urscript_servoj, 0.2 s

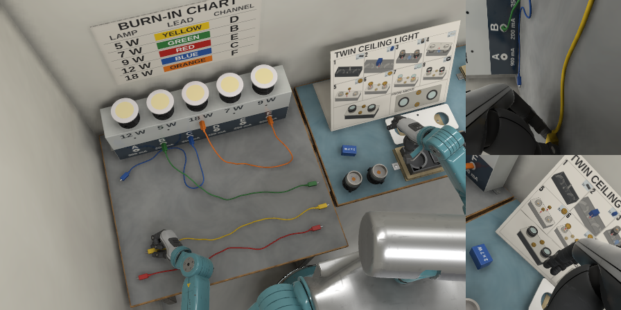R joints 24 33 -8 131 29 -105 27, 443 -271 153, -8 0 -100, 100 0 -8, 96, tips 15 -12 123, 21 106 124, 4 106 125. L joints -25 46 6 118 -11 -58 20, 356 521 14, 2 67 -74, -100 2 -1, 2, tips 15 -35 125, 15 -61 127, 7 -44 74. Torso joints 281. Base. Camera 63 342 1445, 35 -9 -93, -27 -96 -1
servoj([0.4166, 0.5693, -0.1356, 2.2942, 0.5104, -1.8332, 0.4781]) # right
rq_move(0) # right
set_thumb([0.015, -0.012, 0.123]) # right
set_index([0.021, 0.106, 0.124]) # right
set_middle([0.004, 0.106, 0.125]) # right
servoj([-0.4371, 0.8020, 0.1111, 2.0620, -0.1965, -1.0108, 0.3569]) # left
rq_move(249) # left
set_thumb([0.015, -0.035, 0.125]) # left
set_index([0.015, -0.061, 0.127]) # left
set_middle([0.007, -0.044, 0.074]) # left
set_torso([0.281])
set_base([0.000, 0.000, 0.0000])

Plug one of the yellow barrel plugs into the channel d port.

servoj([0.4163, 0.5698, -0.1346, 2.2946, 0.5113, -1.8333, 0.4779]) # right
servoj([-0.4266, 0.8671, 0.1280, 2.1094, -0.1089, -1.0623, 0.3087]) # left
rq_move(254) # left
set_thumb([0.018, -0.056, 0.116]) # left
set_index([0.020, -0.037, 0.116]) # left
set_middle([0.007, -0.044, 0.071]) # left
set_base([0.000, 0.000, 0.0002])
